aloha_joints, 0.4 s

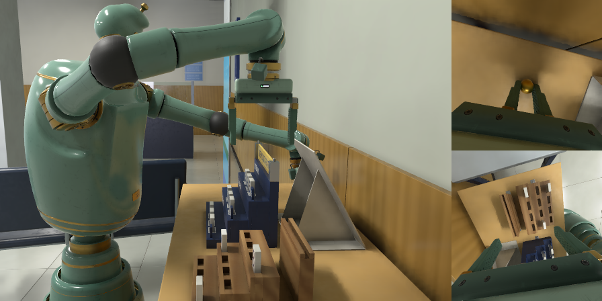R joints 124 47 -100 80 -120 126 -112, 548 -324 324, 0 0 -100, -98 -18 0, 108. L joints 79 23 -70 36 89 -82 47, 688 319 21, 21 3 -98, 19 -98 1, 24. Torso joints 280. Base. Camera 580 -1152 441, -13 98 -17, 99 13 1
[1.373, 0.407, -1.226, 0.632, 1.550, -1.436, 0.815, 0.22, 2.172, 0.828, -1.749, 1.400, -2.086, 2.193, -1.950, 0.98, 0.280, 0.000, 0.000, 0.000]

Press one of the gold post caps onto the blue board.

[1.397, 0.442, -1.216, 0.708, 1.571, -1.506, 0.874, 0.00, 2.172, 0.829, -1.749, 1.402, -2.086, 2.193, -1.950, 0.98, 0.280, 0.000, 0.000, 0.000]
